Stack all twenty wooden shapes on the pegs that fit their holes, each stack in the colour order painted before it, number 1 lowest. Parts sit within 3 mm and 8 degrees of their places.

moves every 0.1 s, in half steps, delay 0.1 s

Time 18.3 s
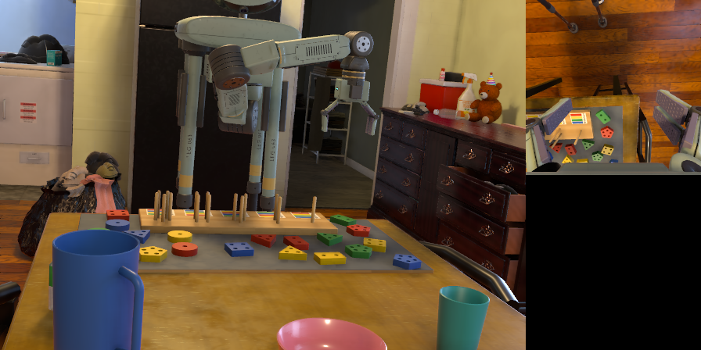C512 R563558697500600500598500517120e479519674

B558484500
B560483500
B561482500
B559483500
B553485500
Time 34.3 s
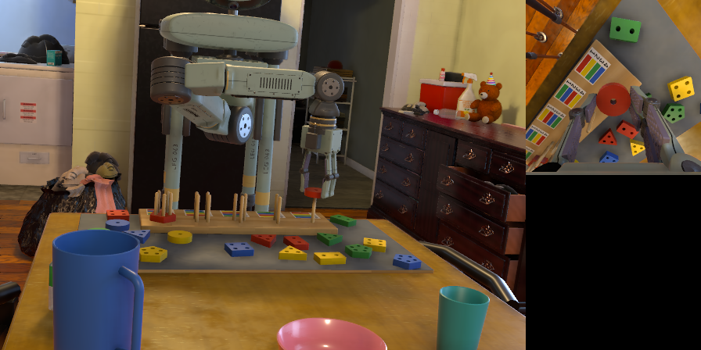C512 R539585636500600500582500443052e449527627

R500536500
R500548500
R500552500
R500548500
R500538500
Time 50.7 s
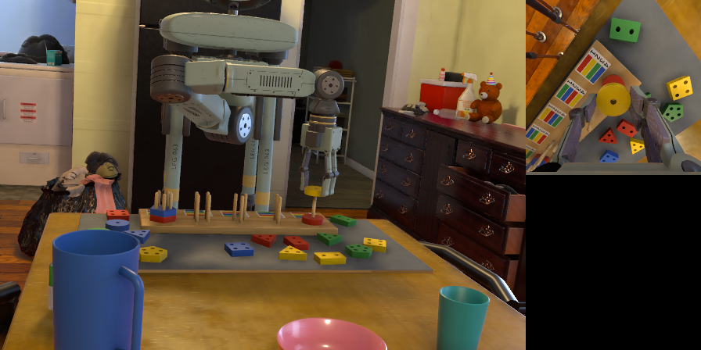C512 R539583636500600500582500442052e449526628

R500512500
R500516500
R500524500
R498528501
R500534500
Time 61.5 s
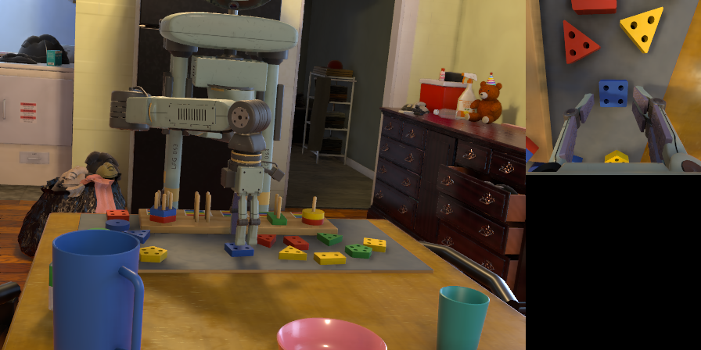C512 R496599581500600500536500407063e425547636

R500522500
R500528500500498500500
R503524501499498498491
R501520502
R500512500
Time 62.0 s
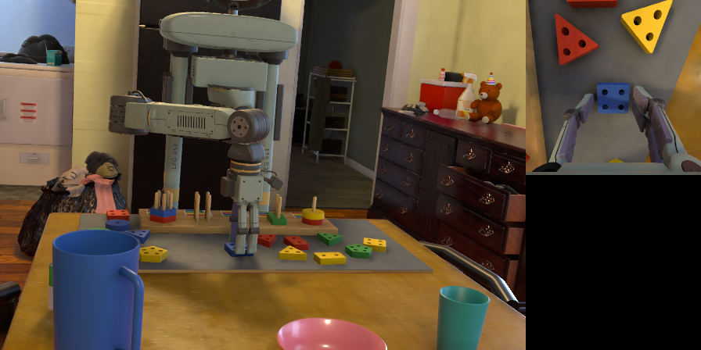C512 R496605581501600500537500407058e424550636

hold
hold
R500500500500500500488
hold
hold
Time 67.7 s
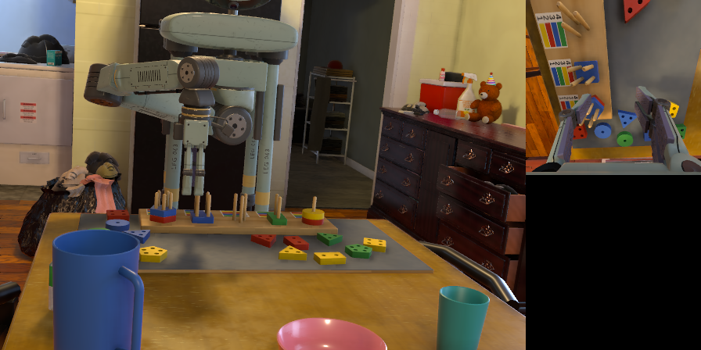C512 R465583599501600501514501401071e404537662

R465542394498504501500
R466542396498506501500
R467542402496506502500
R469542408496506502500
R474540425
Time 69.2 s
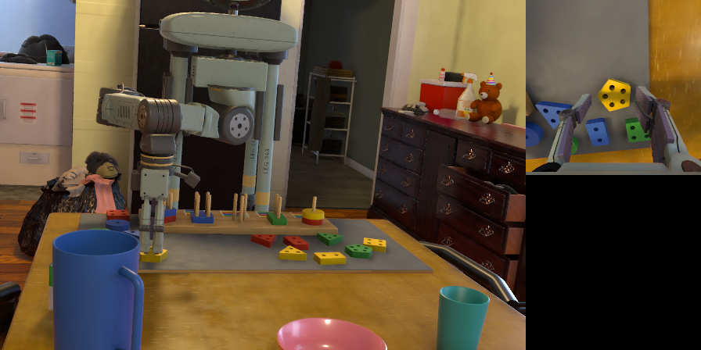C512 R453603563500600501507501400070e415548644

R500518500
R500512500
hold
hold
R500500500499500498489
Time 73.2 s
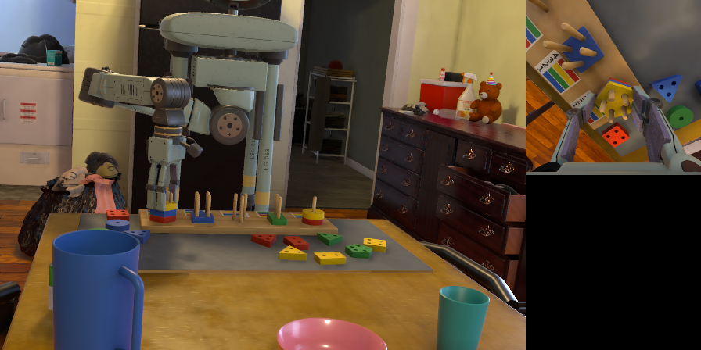C512 R450594616500600500461500408057e394540686

hold
hold
hold
R500496500
R500478500
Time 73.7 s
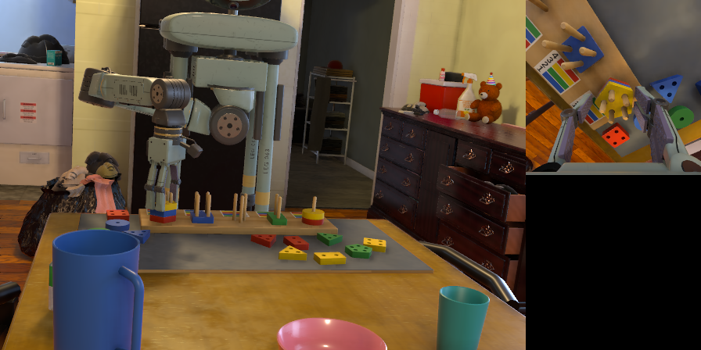C512 R450594616500600500461500408067e394540687

R499456498
R495434496
R486426487500498500500
R460446462
R436480439500496500500
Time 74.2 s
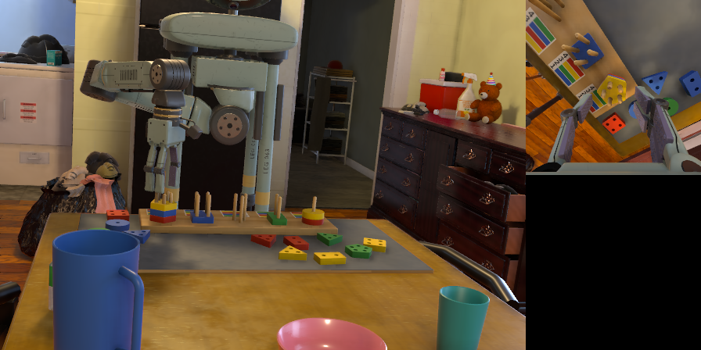C512 R448580614500600500462500408068e395533686

R426510428
R425526426
R430544431501498502500
R434558435
R443566444498496501500
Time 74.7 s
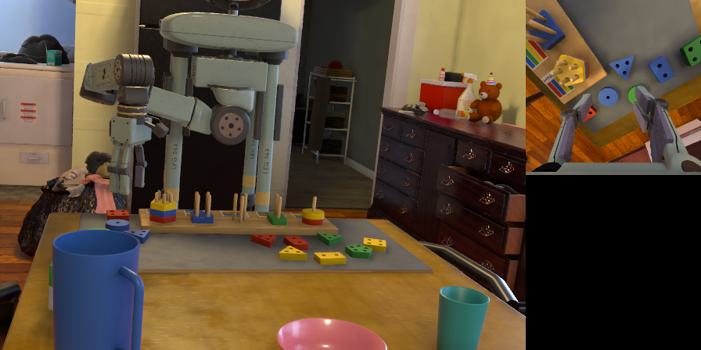C512 R430585596501600501464501407068e396539678

R451566454
R465556469
R478544480499498503500
R493524490
hold
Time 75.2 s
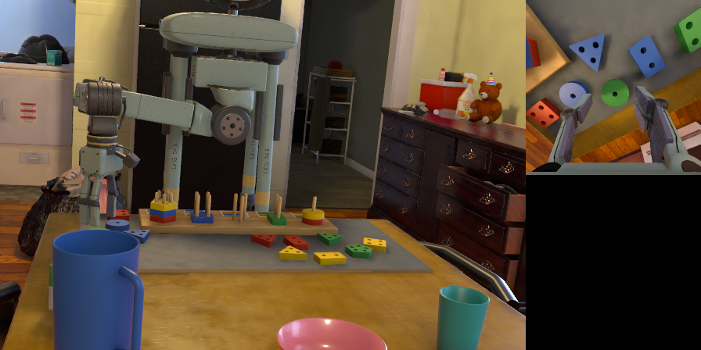C512 R420599587500600501466501406068e397546674

hold
hold
R498512501
R498522501
R500526500
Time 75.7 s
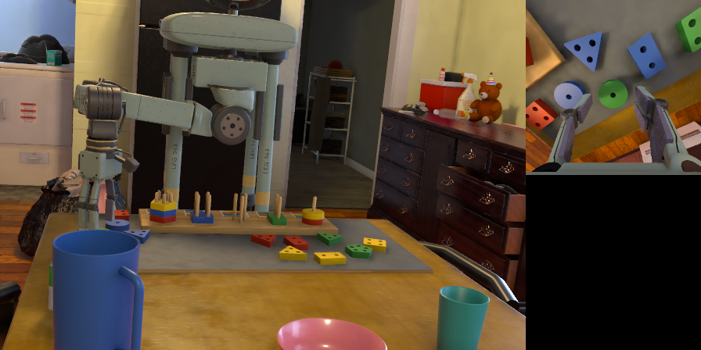C512 R420601587500600500466500406068e396547674

R502524499499500498489
R500518500
R498512501
hold
hold
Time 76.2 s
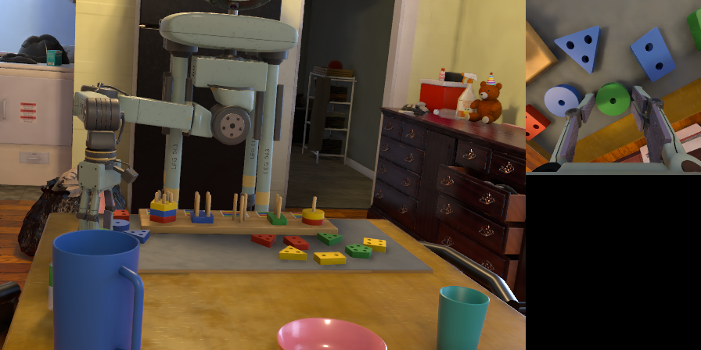C512 R420606587500600500466500406057e396549674

R502500499500500500488
hold
R500500500
hold
R500498500
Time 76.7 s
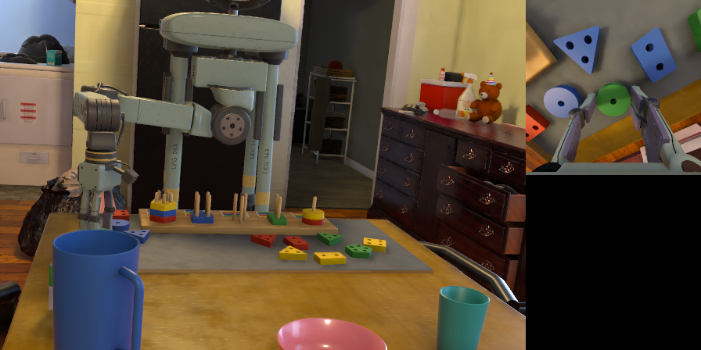C512 R420606587500600500466500406052e396549674

R505480502
R514460504
R535444515
R559434526
R576432532
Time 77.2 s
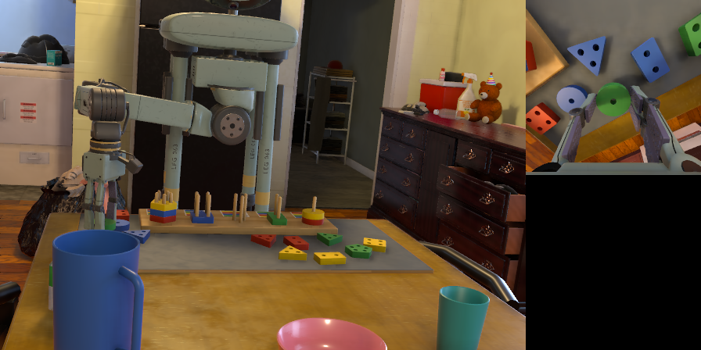C512 R425597589500600500466500406052e397543675

R584432535
R589440537502500499490
R595446538
R597460539
R601476542
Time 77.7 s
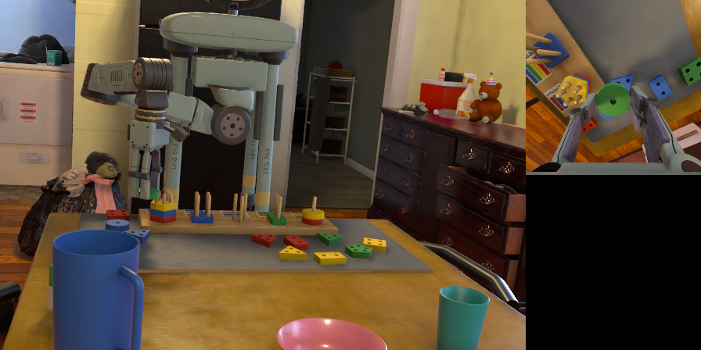C512 R446582598500600500466500406052e399535674

R605490544
R607496545
R606500543
R608502542
R606502543
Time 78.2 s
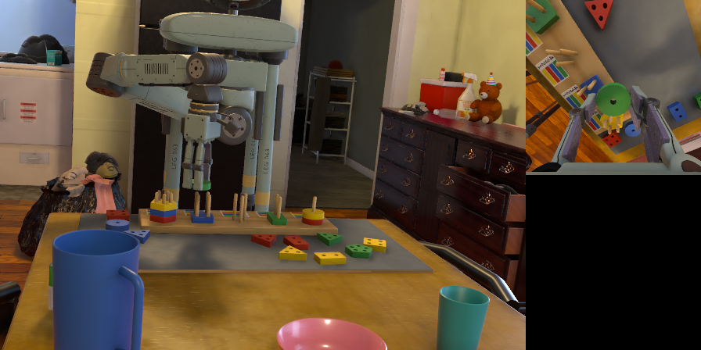C512 R476579610500600500466500406052e406527664

R606502543
R607502545e549498434
R609502544e557512423
R606502542e565500430
R606502542e574502430
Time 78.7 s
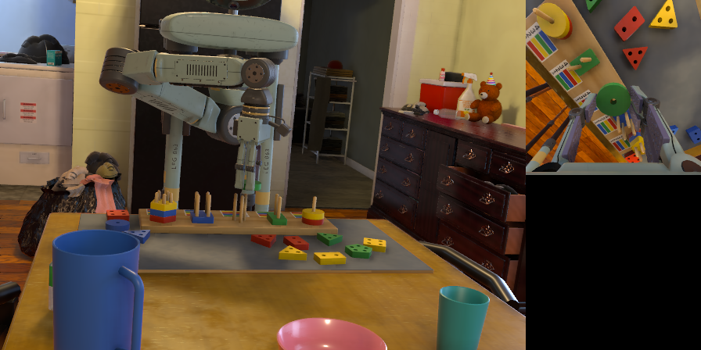C512 R504579622500600500466500406052e420525647

R607502545e585508426
R607504545e593500433
R598504541e593506440
R589508537e588518444
R563514525e565516464
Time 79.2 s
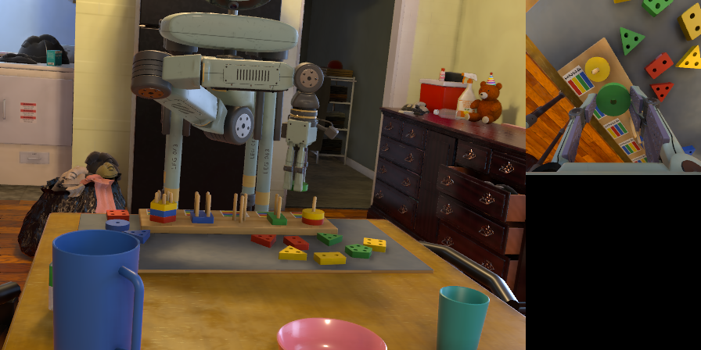C512 R531580633500600500466500406052e444527630

R540518515e539510479
R517512507
hold
hold
hold
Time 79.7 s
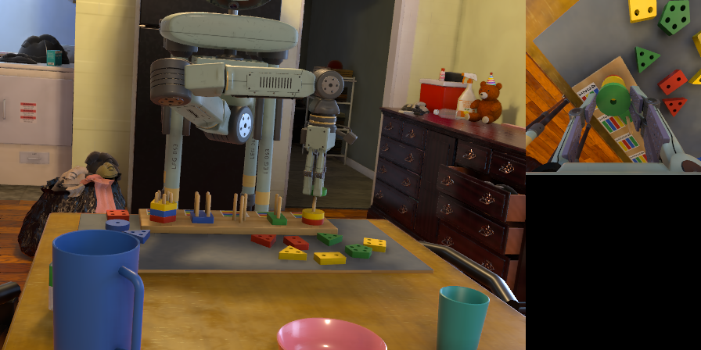C512 R539583636500600500466500406052e449528627

R500504500
R500508500
R500514500
R500516500
R500524500
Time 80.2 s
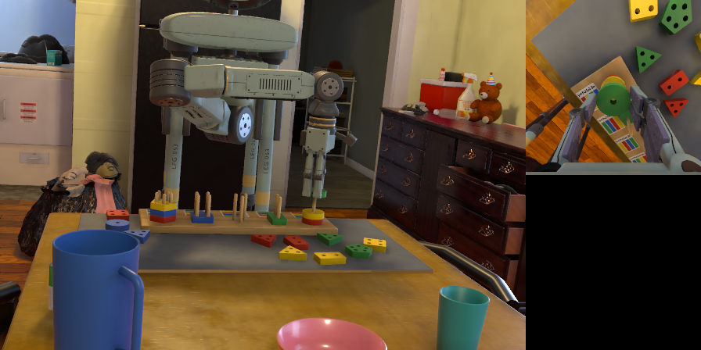C512 R539585636500600500466500406052e449529627

R500530500
R500534500
R500532500
R500524500
R500516500
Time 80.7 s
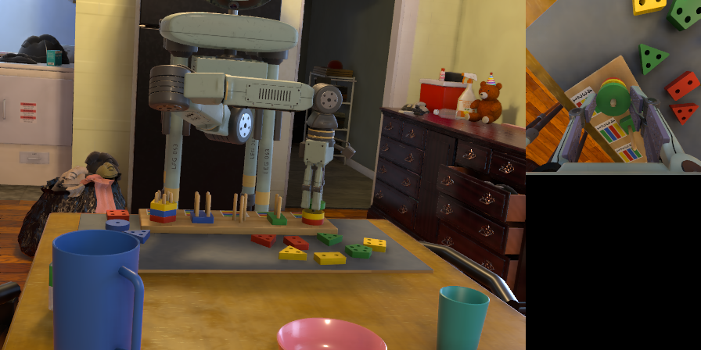C512 R539593636500600500466500406052e449532626

hold
hold
R500502500498500501510
hold
R500500500500500500500
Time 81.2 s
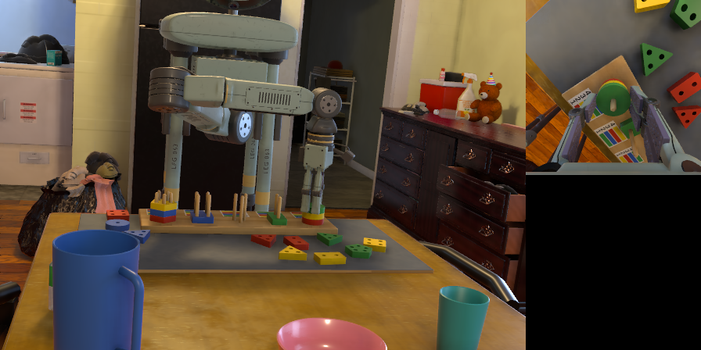C512 R539594636500600500466500406057e449532625

hold
R500496500
R500480500
R501460497
R510446481500494500500
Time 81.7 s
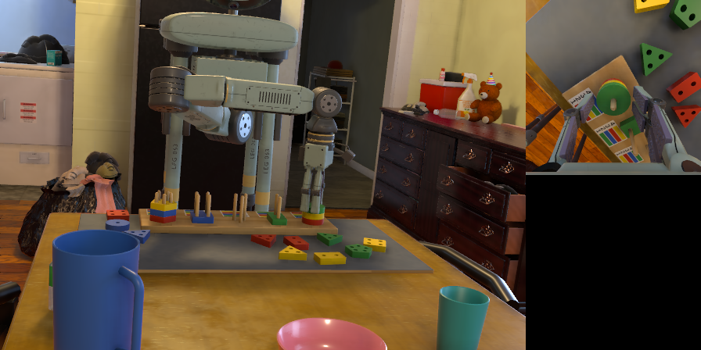C512 R539592636500600500466500406062e449531626

R522448464500486500508
R535474441500484500500
R545504422500484500500
R548526416500484500500
R548532416498484501500
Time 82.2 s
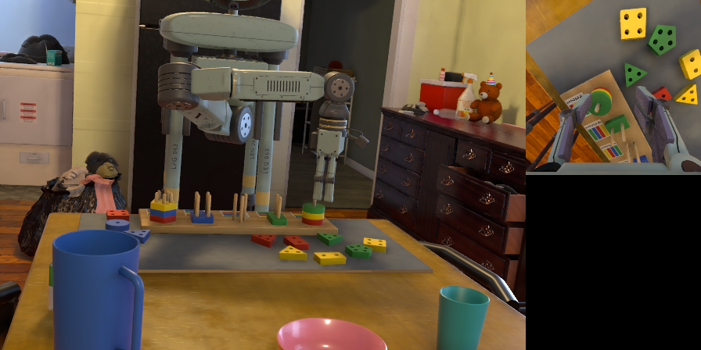C512 R547585622500600501477501403070e458532623

R547536417498484501500
R546538419499482498500
R543542423499482498500
R539540432497484499500
R528536451497486499500
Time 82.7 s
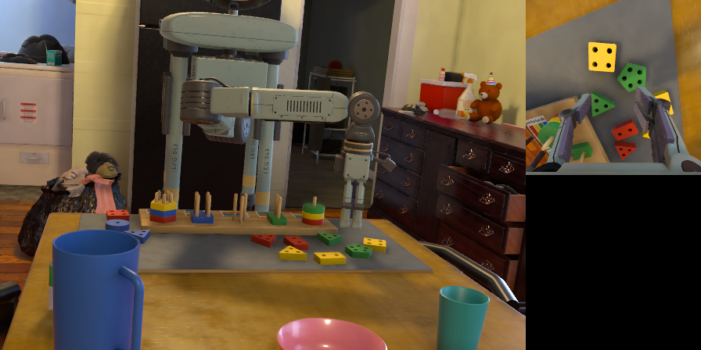C512 R559594601500600501493501400070e472539618

R517530468497488499500
R509518484
hold
R500502500
hold
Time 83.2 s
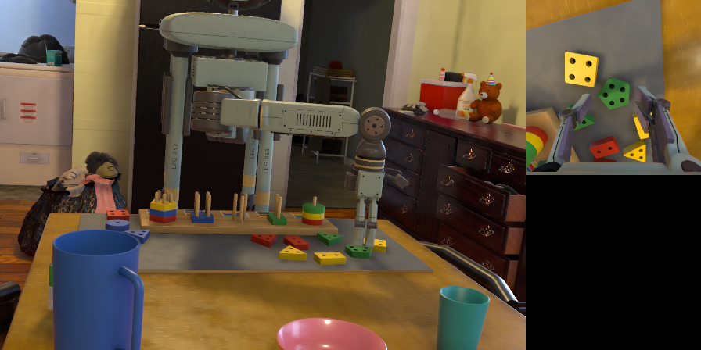C512 R562600595500600500499500400070e475542618

hold
hold
R500510500
R501522502500498500500
R501528502
R500524500500500500490
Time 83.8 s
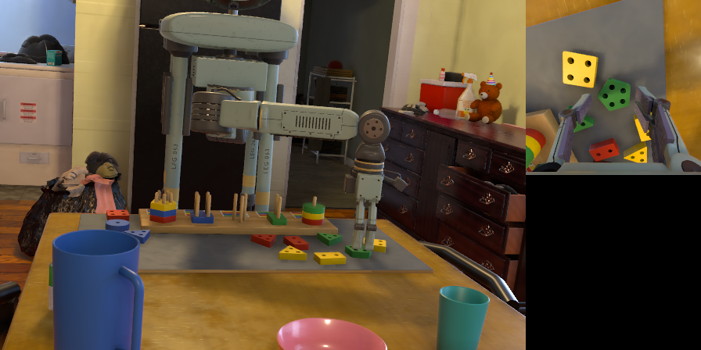C512 R562603595500600500500500400070e474544617

R500518500
R500512500
R500506500
hold
R500500500500500500489
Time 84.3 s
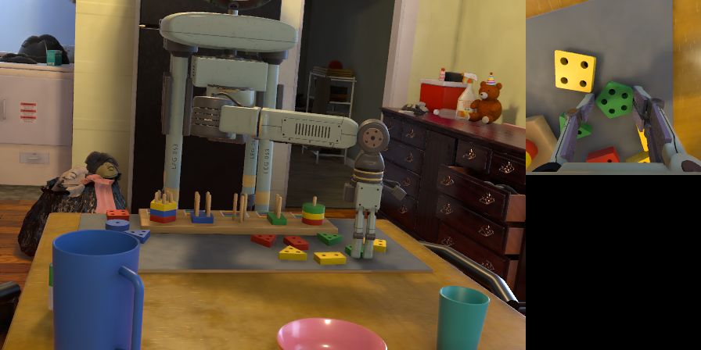C512 R562606595500600500500500400060e474545617

hold
hold
hold
R498496501
R494482501
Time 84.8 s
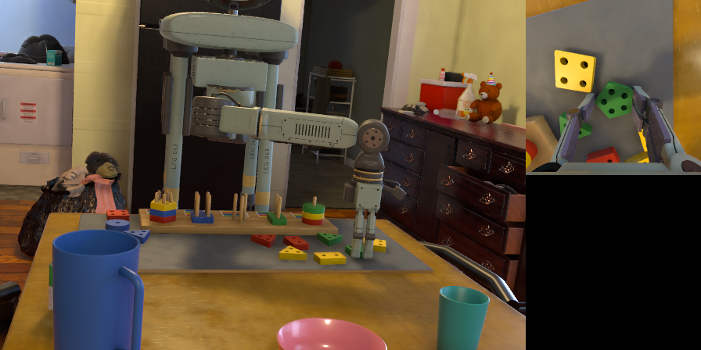C512 R562606595500600500500500400057e474545617

R483466502
R455456508500504500500
R428454513500508500500
R409456516500510500500
R404458519502510499500e408482526
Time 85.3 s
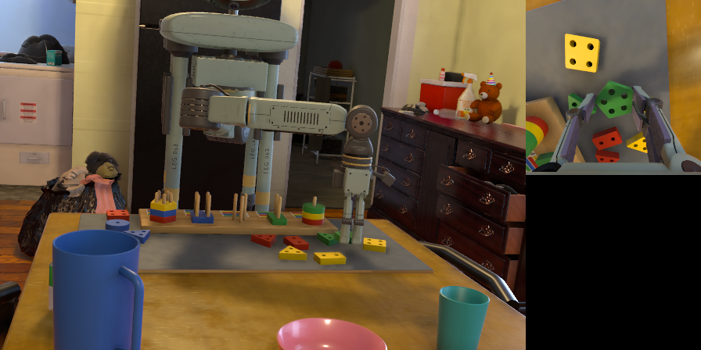C512 R551597597500600499496499400057e460539620

R399462519503510501500e408488531
R398462520501510502500
R398464520501512502500
R399466519503512501500
R398470517503510501500
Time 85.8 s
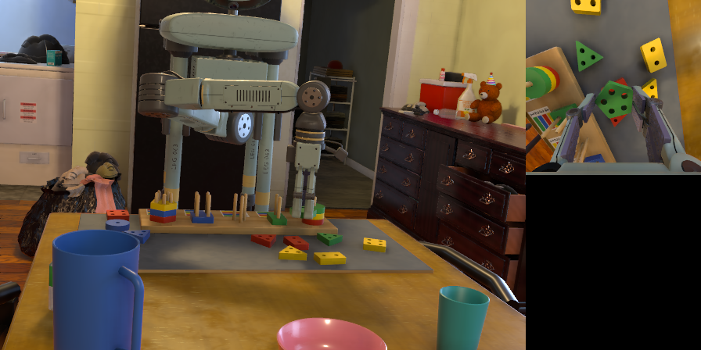C512 R524586602501600499486499401057e436535631

R397474518501510502500
R393480520501510502500
R393484520501510502500
R393490520503510501500
R393494520503510501500
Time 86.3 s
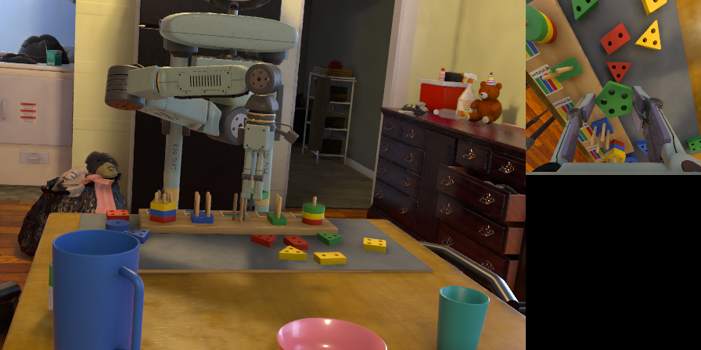C512 R497581608500600499477499403057e414535649

R393496520500510500500e434488594
R393498520500510500500e442486596
R395500519501510502500e449504588
R395502519501512502500e456514584
R401506518501512502500e462510583
